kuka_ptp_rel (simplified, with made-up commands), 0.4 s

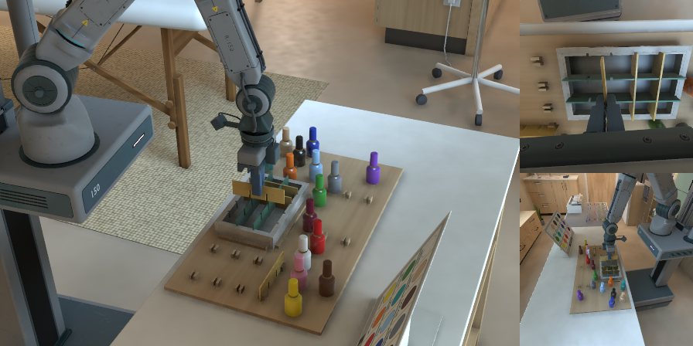R joints -20 38 -5 123 9 19 10, 455 110 98, -1 -1 -100, 3 100 -1, 2. Torso joints 533. Base. Camera 897 -1149 1043, -27 78 -56, 95 31 -3

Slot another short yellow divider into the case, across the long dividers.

PTP_REL {A1 -0.84, A2 0.71, A3 -0.10, A4 -0.08, A5 1.39, A6 -0.76, A7 2.33}
GRIP(0.4)
